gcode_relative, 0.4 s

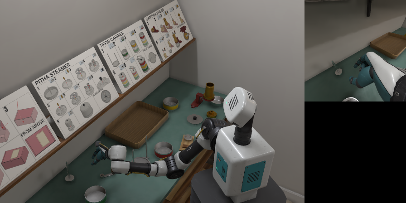R 544 -466 183, 63 -17 -76, -26 -97 0, 19, tips 15 23 124, 15 70 126, 6 43 74, -10 40 66, -21 39 59. Base. Camera 691 872 1457, -27 -78 -57, -94 33 0

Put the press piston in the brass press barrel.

G91 G1 X54.9 Y-45.7 Z-19.3 A-1.3 B-6.3 C2.1 S18.8
